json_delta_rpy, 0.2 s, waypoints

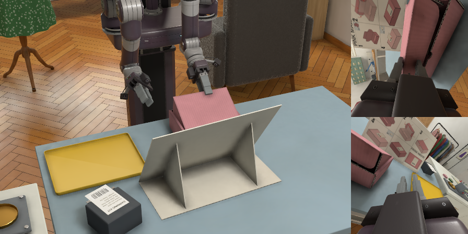R 455 -198 127, 98 0 -18, 13 -70 70, 18. L 488 26 122, 81 -3 -58, -58 2 -81, 36. Base. Camera 2004 -647 1044, -80 29 -52, 35 94 -2

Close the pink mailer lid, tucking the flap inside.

{"right": {"position": {"x": 8.9, "y": -10.6, "z": 5.5}, "rotation": {"roll": -9.5, "pitch": -0.1, "yaw": 1.1}, "grip": 0.48}, "left": {"position": {"x": -3.8, "y": 0.1, "z": -8.8}, "rotation": {"roll": 0.1, "pitch": -0.4, "yaw": 0.0}, "grip": 0.37}, "base": {"forward": -0.7, "left": 0.9, "turn_left": 0.0}}
